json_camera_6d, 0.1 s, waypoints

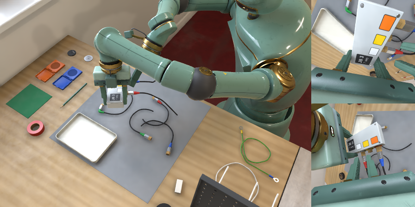R -78 -74 930, -48 81 33, -2 -39 92, 18. L -135 -10 920, 1 81 59, 100 -3 2, 55. Camera 885, 0 -60 -80
{"right": {"position": [-0.078, -0.074, 0.930], "rotation": [-0.877, -0.433, -0.207, -0.023, -0.393, 0.919], "gripper": 0.018}, "left": {"position": [-0.135, -0.010, 0.920], "rotation": [-0.031, -0.586, 0.810, 0.999, -0.025, 0.020], "gripper": 0.055}}

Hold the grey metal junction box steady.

{"right": {"position": [-0.078, -0.055, 0.939], "rotation": [-0.877, -0.433, -0.207, -0.023, -0.393, 0.919], "gripper": 0.018}, "left": {"position": [-0.135, -0.011, 0.919], "rotation": [-0.042, -0.585, 0.810, 0.999, -0.038, 0.024], "gripper": 0.045}}
